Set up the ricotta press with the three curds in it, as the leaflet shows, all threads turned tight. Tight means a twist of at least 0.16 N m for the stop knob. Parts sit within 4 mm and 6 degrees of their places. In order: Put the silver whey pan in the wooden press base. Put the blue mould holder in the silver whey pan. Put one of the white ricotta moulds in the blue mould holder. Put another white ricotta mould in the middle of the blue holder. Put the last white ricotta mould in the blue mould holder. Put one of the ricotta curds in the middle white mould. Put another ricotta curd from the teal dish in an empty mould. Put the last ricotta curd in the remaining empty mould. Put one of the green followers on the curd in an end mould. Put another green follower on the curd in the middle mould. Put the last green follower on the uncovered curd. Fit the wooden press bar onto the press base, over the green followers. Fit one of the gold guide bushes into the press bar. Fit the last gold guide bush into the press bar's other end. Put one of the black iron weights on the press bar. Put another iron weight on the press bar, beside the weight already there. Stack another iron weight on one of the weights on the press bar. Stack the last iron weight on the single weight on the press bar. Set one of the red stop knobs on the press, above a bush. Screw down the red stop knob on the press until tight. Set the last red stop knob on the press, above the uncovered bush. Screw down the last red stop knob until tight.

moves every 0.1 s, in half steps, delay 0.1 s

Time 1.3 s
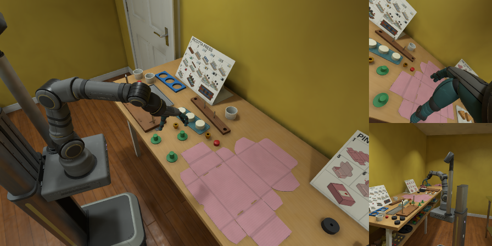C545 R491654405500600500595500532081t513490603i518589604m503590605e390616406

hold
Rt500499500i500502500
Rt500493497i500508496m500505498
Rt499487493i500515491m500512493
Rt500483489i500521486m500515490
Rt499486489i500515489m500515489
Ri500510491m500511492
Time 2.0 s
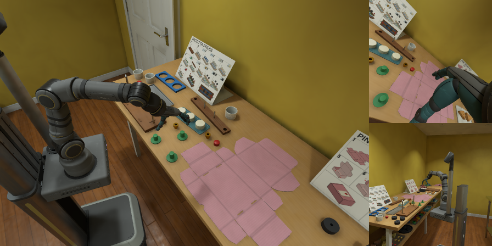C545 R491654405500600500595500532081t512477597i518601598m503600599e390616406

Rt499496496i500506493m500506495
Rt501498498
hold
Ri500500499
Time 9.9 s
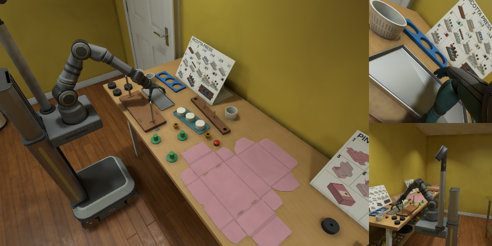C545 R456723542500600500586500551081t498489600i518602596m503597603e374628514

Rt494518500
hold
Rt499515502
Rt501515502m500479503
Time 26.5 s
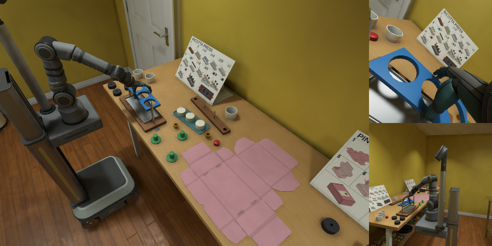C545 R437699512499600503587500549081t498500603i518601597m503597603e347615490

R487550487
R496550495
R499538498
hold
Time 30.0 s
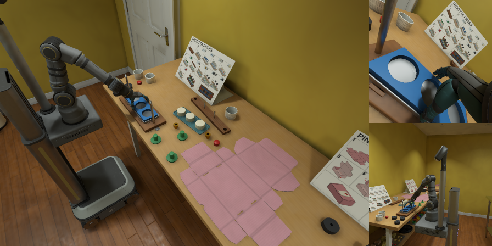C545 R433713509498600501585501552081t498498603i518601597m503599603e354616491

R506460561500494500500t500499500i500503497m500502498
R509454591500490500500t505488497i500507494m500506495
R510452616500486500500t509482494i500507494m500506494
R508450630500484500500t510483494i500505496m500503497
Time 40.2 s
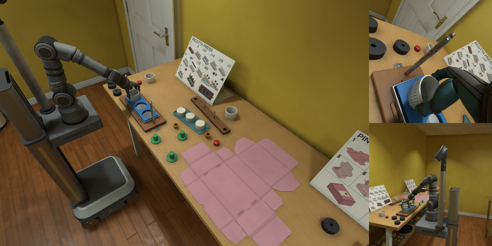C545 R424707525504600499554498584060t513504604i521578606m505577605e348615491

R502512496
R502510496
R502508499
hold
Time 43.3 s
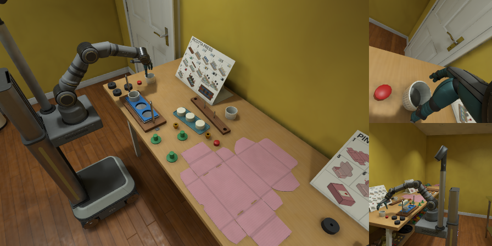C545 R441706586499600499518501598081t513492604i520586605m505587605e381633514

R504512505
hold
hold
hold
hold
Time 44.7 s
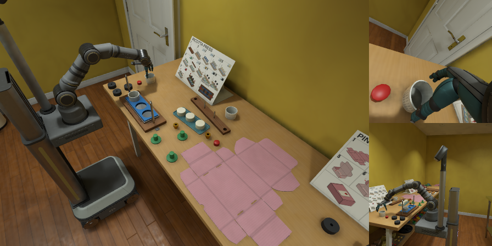C545 R441710587500600500518500598081t513492604i520586605m505587605e382635515

R502532499
R502524499
hold
hold
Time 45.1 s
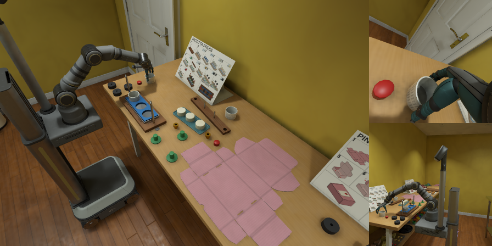C545 R442715587500600500518500598081t513492604i520586605m505587605e384637515

R500502500
hold
hold
hold
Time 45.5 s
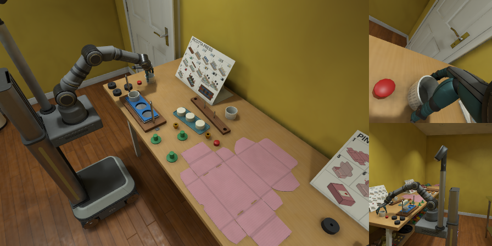C545 R441716587500600500518500598081t513492604i520586605m505587605e384637516

Rt500507500i500495500m500494500
Rt500513500i500489500m500489500
Ri500489500m500488500
Rt500503500i500499500m500498500
Rt500507501i500498500m500498500
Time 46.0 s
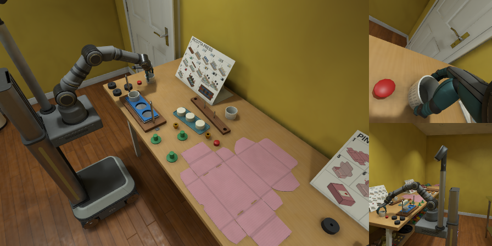C545 R441716587500600500518500598062t513502604i520577605m505577605e384637516

Rt500512501i499496501m500497500
Rt500510501m500495500
R500496497t500510500i499493500m500494500
R499490496
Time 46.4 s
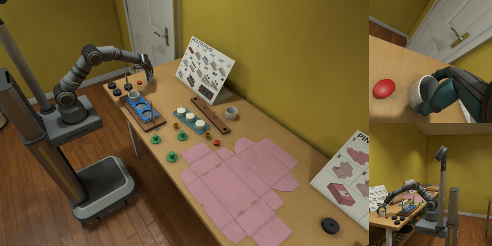C545 R441716587500600500518500598061t513504605i520578606m505577605e384637516

R501478492e487488500
R500466477
R500454454
R500444424500508500500
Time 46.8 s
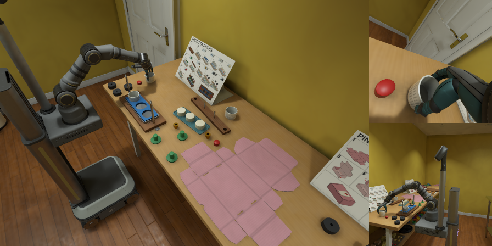C545 R441713585500600500518500598060t513504605i520576605m505576605e383636515

R501436399500518500500
R503432382500528500500
R504432374500536500500
R505438368500542500500
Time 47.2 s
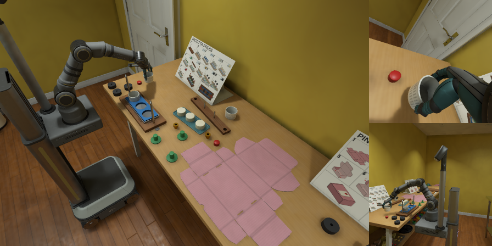C545 R442703569500600500528500596060t513504605i520576605m505576605e376627507

R502444365500544500500
R500454362498546501500
R499462360498548501500
R495472358498548501500
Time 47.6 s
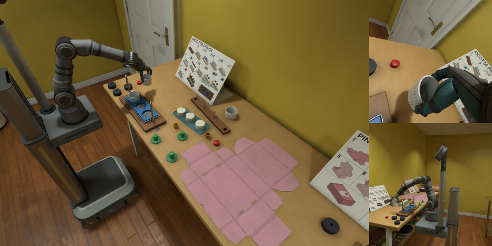C545 R442694547501600501550499586060t513504605i520576605m505576605e364619498

R492484358498548501500
R486500360500544500500
R481518366500542500500
R477536381500536500500
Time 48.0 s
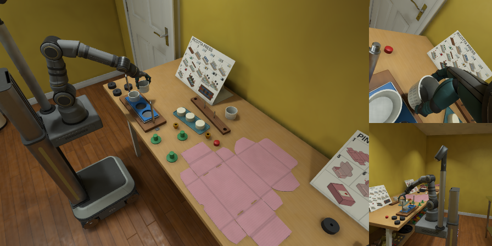C545 R440692524501600501571499570060t513504605i520576605m505576605e353616492

R477550404498528501500
R481556432498518501500
R490556460498510501500
R495544481
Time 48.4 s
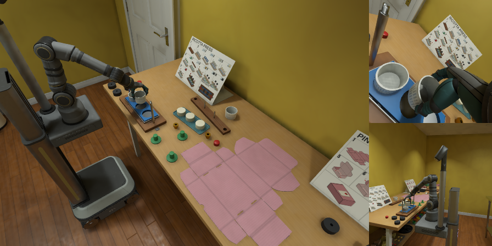C545 R437699509501600501581499558060t513504605i520576605m505576605e348615490

R500528493
hold
hold
hold
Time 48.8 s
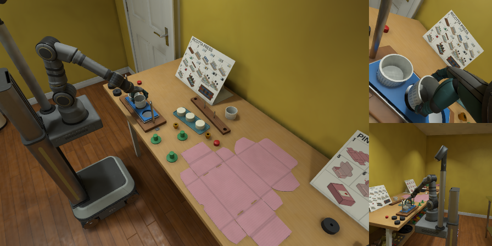C545 R436704507500600500582500557060t513504605i520576605m505576605e350615490

hold
hold
hold
R502500503
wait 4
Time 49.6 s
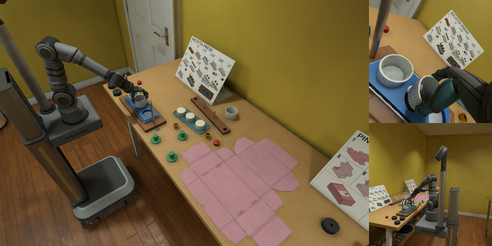C545 R436704508500600500582500557060t513504605i520576605m505576605e350615490

R500502500
R498506501497500500500
R498510501
R500514503
R501514502
R500516500
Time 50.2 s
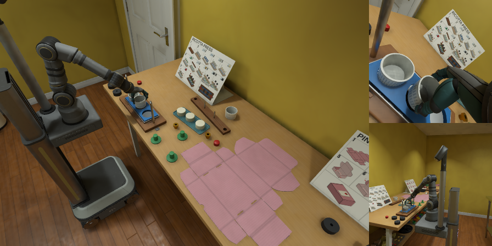C545 R436705508501600499582500557060t513504605i520576605m505576605e351615490

R502514499
R502516496
R502514496
R502512496
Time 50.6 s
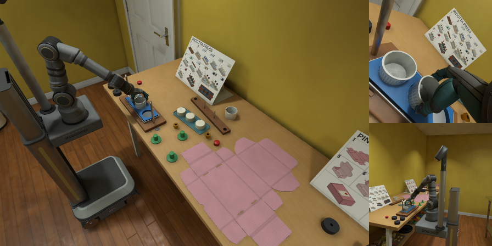C545 R436708508500600499582500557060t513504605i520576605m505576605e352616490

R502508499
hold
hold
hold
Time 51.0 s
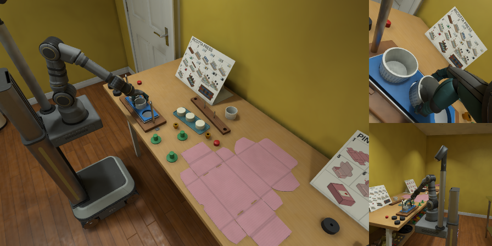C545 R436709507500600499582500557060t513504605i520576605m505576605e354616491

Rt500509500i500495501
Rt500504500i500498500m500498500
R500498500t500499500i499500500m500501500
R500494500t500499500i500501500
R500484500t500499500i500502500m500502500
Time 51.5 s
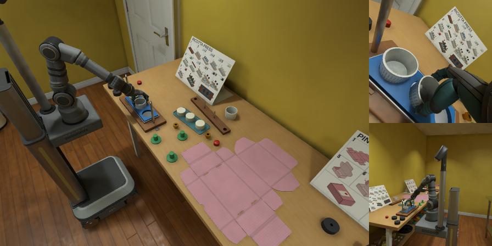C545 R436709507500600499582500557062t513503605i520577605m505577606e354616491

R503470500t500498500i500502500m500503500
R504454502t500496500i500504500m500504500
R506440505t500492500i500508500m500508500
R511418511t500493500i500506500
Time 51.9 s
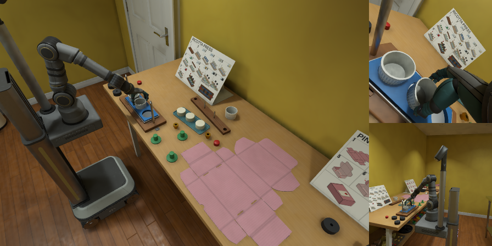C545 R436706507501600499582500557068t513500605i520580605m505580606e351615490

R519396518i500503500
R529382525t500498500
R537382532
R542400538
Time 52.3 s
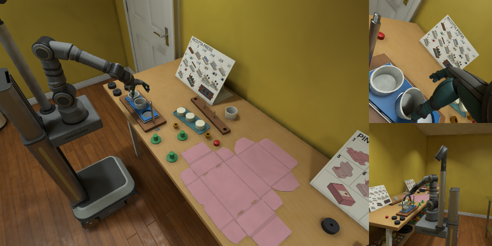C545 R439691510501600499582500558081t513493604i520586605m505587606e346615489

R544424542
R542458541
R541490537
R536528533
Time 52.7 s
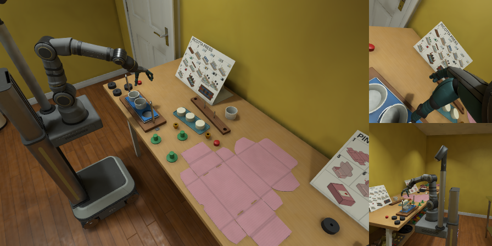C545 R445677516500600499582501557081t513492604i520586605m505587606e349615491

R533560530
R527588525
R521600517
R512594509
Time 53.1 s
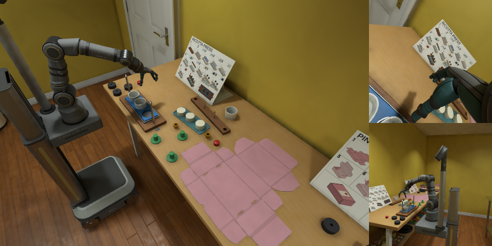C545 R451684521500600499582501558081t513492604i520586605m505587606e356616493

R505574504
R503546500
hold
hold
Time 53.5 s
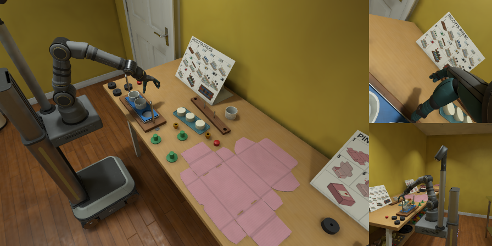C545 R452697523500600499582500557081t513492604i520586605m505587606e362618494

hold
R500500500
hold
B501498500
B503492500
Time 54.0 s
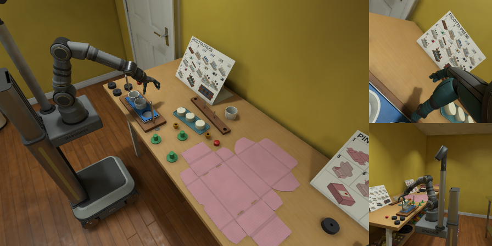C545 R452698523500600499582500557081t513492604i520586605m505587606e362618494

B505482500
B508472500
B511462500
B514454500
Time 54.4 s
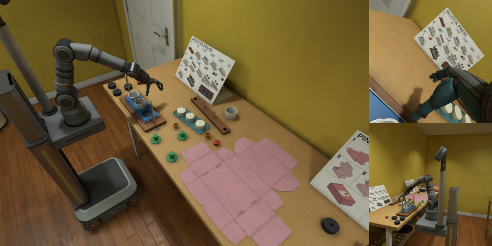C545 R459698517501600499582500557081t513492604i520586605m505587606e367618490

B517447500
B518442500
B520437501
B520433501
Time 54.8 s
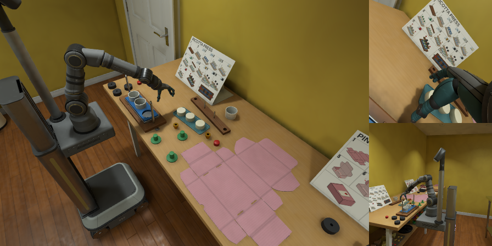C545 R477698503500600499582500557081t513492604i520586605m505587606e385618477

B521430500
B521430500
B522431500
B521433500
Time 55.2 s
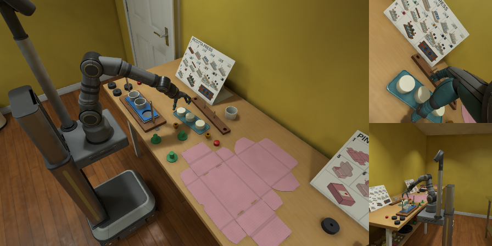C545 R500698485500600499582500558081t513492604i520586605m505587606e408618459

B519437500
B517442500
B516449500
B514456500
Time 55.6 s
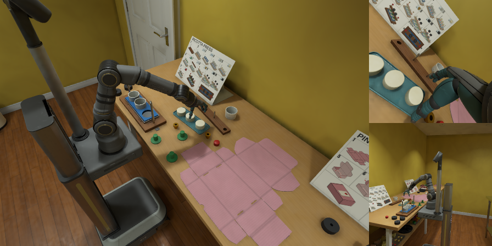C545 R521698468500600499582500558081t513492604i520586605m505587606e429618442

B511464501
B508473501
B505483500
hold
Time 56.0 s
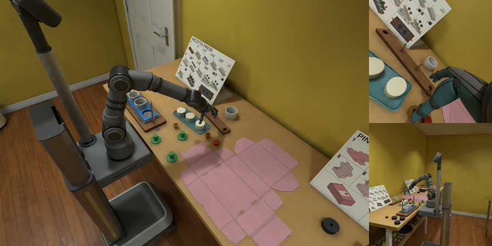C545 R533698460500600499582500558081t513492604i520586605m505587606e442618432

hold
hold
hold
hold
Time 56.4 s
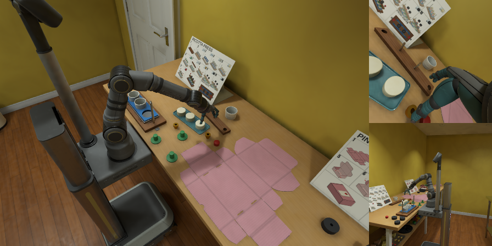C545 R533698459500600499582500558081t513492604i520586605m505587606e443618431

R503490500
R505480506
R516476518500502500500
R531480534
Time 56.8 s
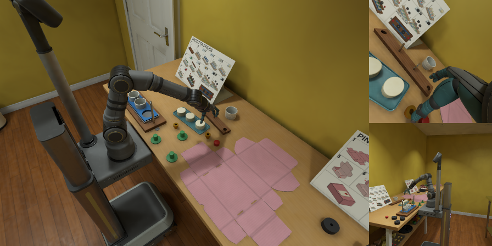C545 R533696460500600499582500558081t513492604i520586605m505587606e443618431

R553484553500506500500
R572490571500508500500
R586496583500510500500
R595504589502512499500
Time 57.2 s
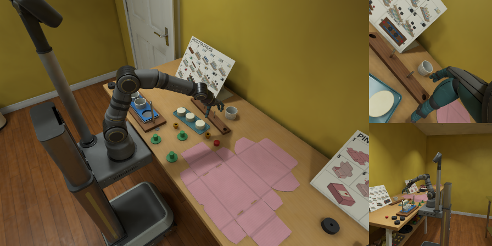C545 R542693468500600499584501555081t513492604i520586605m505587606e448620434

R599514588503512500500
R601524586502512499500
R598536579502510499500
R591544574502510499500
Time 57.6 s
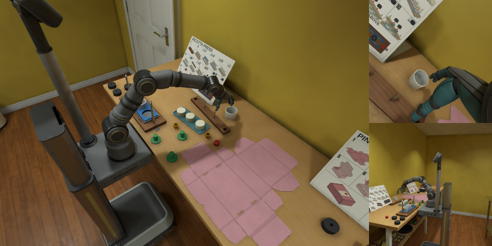C545 R558696482499600499587501549081t513492604i520586605m505587606e462630443

R576550560
R561550547
R537548529
R521540514
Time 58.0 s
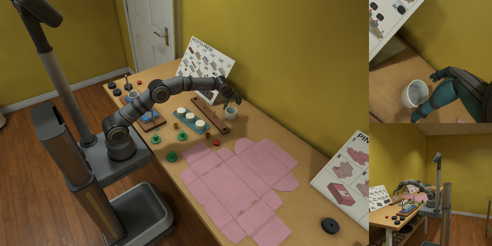C545 R570704492499600500589501546081t513492604i520586605m505587606e474647451

R509526506
hold
hold
hold
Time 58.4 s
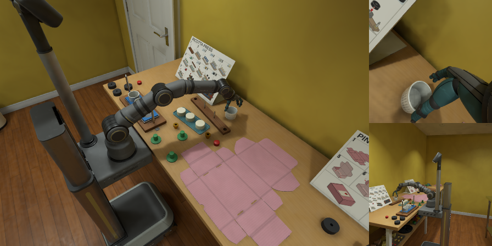C545 R572708494500600500589500546081t513492604i520586605m505587606e477652452

R499500498
hold
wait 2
R499514498
R496526498
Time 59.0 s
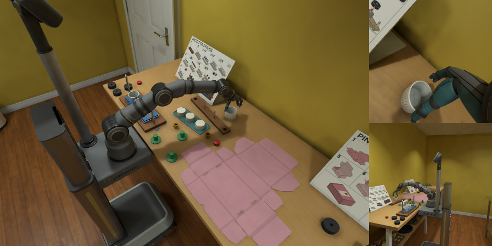C545 R571708494500600500589500546081t513492604i520586605m505587606e477652452

R496538498
R499538498
R500532500
R500524500
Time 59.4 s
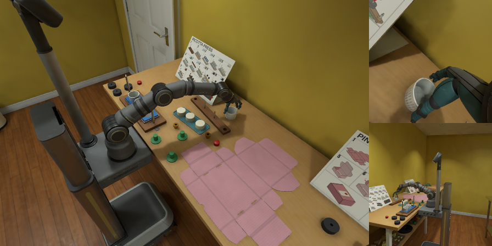C545 R571713493500600500589500546081t513492604i520586605m505587606e477652452

R500514500
hold
hold
hold
